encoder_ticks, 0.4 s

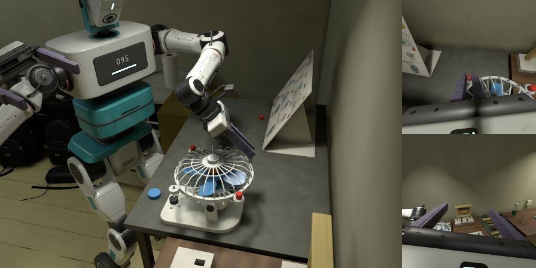R joints 32 62 39 136 -101 88 32, 414 -350 501, 96 22 -15, 20 -97 -14, 128. L joints 97 0 -98 66 -117 99 108, 616 70 186, 45 43 -78, 70 -72 0, 16. Torso joints 345. Base. Camera 1085 -592 773, -60 59 -54, 73 68 -6
2408,2757,2491,3598,903,3047,2414,128,3154,2051,939,2803,719,3172,3277,16,345,0,0,2048

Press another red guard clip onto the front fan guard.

2408,2759,2485,3596,900,3043,2414,128,3140,2049,931,2798,714,3160,3280,0,345,0,0,2048
